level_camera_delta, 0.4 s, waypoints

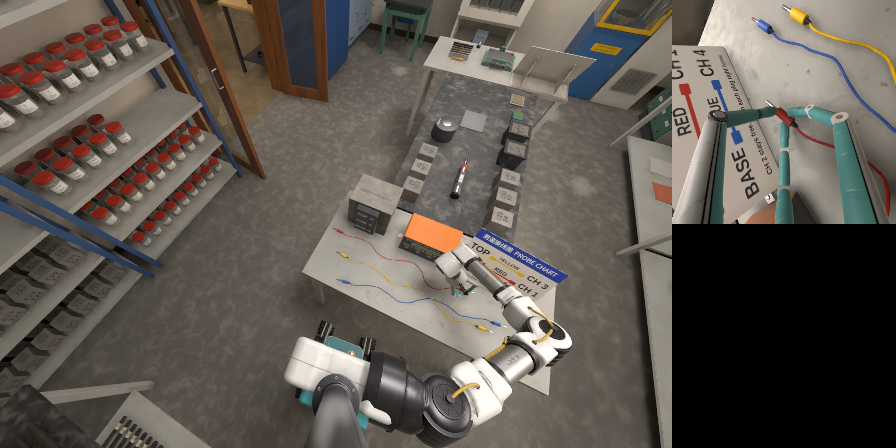R 595 1154 290, 56 82 -14, -79 58 20, 18, tips 0 -20 199, 12 6 199, -11 8 199. Base. Camera 1195, -1 87 49, 100 1 0

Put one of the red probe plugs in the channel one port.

R394474544499442500485t500500500i492500498m508499498 B500500500
